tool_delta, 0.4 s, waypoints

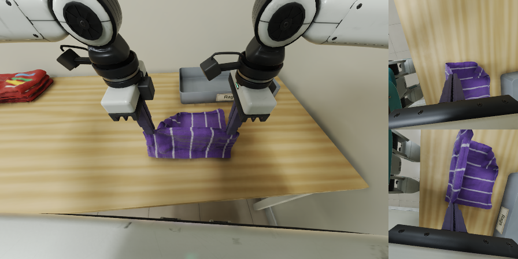R 106 302 230, -1 100 6, -4 -6 100, 2. L -129 302 232, 0 100 5, -4 -5 100, 3. Base. Head 3 53. Camera 436, 0 80 61, 100 0 0

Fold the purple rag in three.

R502455499501500500498 L502456499501500500497 B500500500 E500499
